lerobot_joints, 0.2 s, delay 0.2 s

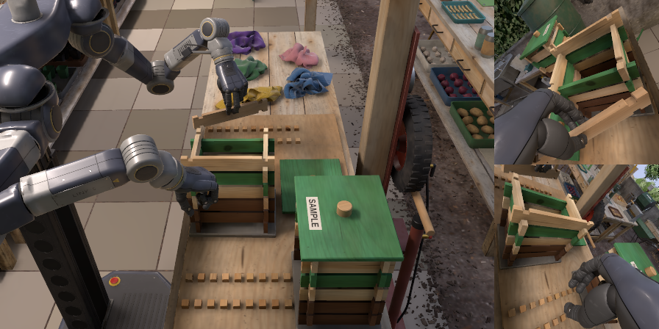R joints 84 89 -84 107 105 -63 -25, 429 -285 297, 0 0 -100, 70 71 0, 21, tips 15 28 125, 24 65 125, 7 65 125, -10 40 66, -21 39 60. L joints 46 46 -44 101 68 -99 -35, 467 174 260, 2 -3 -100, -45 89 -3, 8, tips 15 -35 125, 24 -57 126, 6 -58 125, -10 -43 56, -22 -41 51. Torso joints 721. Base. Camera 597 -1029 1025, -5 77 -63, 100 4 -3
{"right_j1.pos": 84.0, "right_j2.pos": 88.6, "right_j3.pos": -83.7, "right_j4.pos": 107.2, "right_j5.pos": 105.3, "right_j6.pos": -62.5, "right_j7.pos": -25.3, "right_grip.pos": 22, "right_thumb_x.pos": 15.0, "right_thumb_y.pos": 28.3, "right_thumb_z.pos": 124.9, "right_index_x.pos": 24.0, "right_index_y.pos": 64.9, "right_index_z.pos": 125.2, "right_middle_x.pos": 6.5, "right_middle_y.pos": 64.6, "right_middle_z.pos": 125.5, "right_ring_x.pos": -9.8, "right_ring_y.pos": 39.9, "right_ring_z.pos": 66.1, "right_little_x.pos": -21.0, "right_little_y.pos": 38.7, "right_little_z.pos": 59.9, "left_j1.pos": 45.5, "left_j2.pos": 46.0, "left_j3.pos": -44.4, "left_j4.pos": 100.6, "left_j5.pos": 67.7, "left_j6.pos": -98.8, "left_j7.pos": -34.9, "left_grip.pos": 8, "left_thumb_x.pos": 14.6, "left_thumb_y.pos": -34.8, "left_thumb_z.pos": 124.5, "left_index_x.pos": 24.5, "left_index_y.pos": -57.1, "left_index_z.pos": 125.5, "left_middle_x.pos": 6.0, "left_middle_y.pos": -58.0, "left_middle_z.pos": 125.2, "left_ring_x.pos": -10.1, "left_ring_y.pos": -43.0, "left_ring_z.pos": 55.9, "left_little_x.pos": -21.7, "left_little_y.pos": -41.5, "left_little_z.pos": 51.1, "t1.pos": 721.0, "forward.pos": 0.0, "left.pos": 0.0, "turn_left.pos": 0.0}

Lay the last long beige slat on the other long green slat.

{"right_j1.pos": 84.1, "right_j2.pos": 88.6, "right_j3.pos": -83.7, "right_j4.pos": 107.2, "right_j5.pos": 105.3, "right_j6.pos": -62.6, "right_j7.pos": -25.3, "right_grip.pos": 23, "right_thumb_x.pos": 15.1, "right_thumb_y.pos": 28.1, "right_thumb_z.pos": 124.9, "right_index_x.pos": 24.1, "right_index_y.pos": 64.9, "right_index_z.pos": 125.2, "right_middle_x.pos": 6.5, "right_middle_y.pos": 64.6, "right_middle_z.pos": 125.5, "right_ring_x.pos": -9.9, "right_ring_y.pos": 39.9, "right_ring_z.pos": 66.0, "right_little_x.pos": -20.7, "right_little_y.pos": 38.6, "right_little_z.pos": 59.9, "left_j1.pos": 32.9, "left_j2.pos": 56.0, "left_j3.pos": -42.9, "left_j4.pos": 92.4, "left_j5.pos": 76.6, "left_j6.pos": -100.9, "left_j7.pos": -38.8, "left_grip.pos": 0, "left_thumb_x.pos": 15.7, "left_thumb_y.pos": -45.0, "left_thumb_z.pos": 121.4, "left_index_x.pos": 23.3, "left_index_y.pos": -51.7, "left_index_z.pos": 123.6, "left_middle_x.pos": 5.7, "left_middle_y.pos": -53.3, "left_middle_z.pos": 123.1, "left_ring_x.pos": -10.2, "left_ring_y.pos": -43.3, "left_ring_z.pos": 55.6, "left_little_x.pos": -21.3, "left_little_y.pos": -41.5, "left_little_z.pos": 51.1, "t1.pos": 721.1, "forward.pos": 0.1, "left.pos": 0.1, "turn_left.pos": 0.0}
